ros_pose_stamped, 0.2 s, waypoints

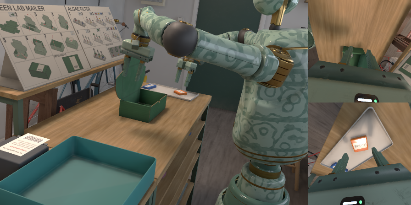R 484 -383 909, 11 17 -98, -80 60 1, 71. L 543 202 1049, 17 -1 -99, 99 -2 17, 41. Base. Camera 128 1212 1321, 28 -90 -32, -94 -33 11
right_pose: {position: {x: 0.4838, y: -0.3835, z: 0.9087}, orientation: {x: -0.447, y: 0.889, z: 0.049, w: 0.089}}
right_gripper: {position: 0.0710}
left_pose: {position: {x: 0.5429, y: 0.2021, z: 1.0494}, orientation: {x: 0.712, y: 0.697, z: 0.055, w: 0.064}}
left_gripper: {position: 0.0405}
base: {forward: 0.0000, left: 0.0000, turn_left: 0.000}

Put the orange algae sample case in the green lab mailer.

right_pose: {position: {x: 0.4813, y: -0.3848, z: 0.8827}, orientation: {x: -0.447, y: 0.889, z: 0.049, w: 0.089}}
base: {forward: -0.0002, left: -0.0001, turn_left: 0.000}
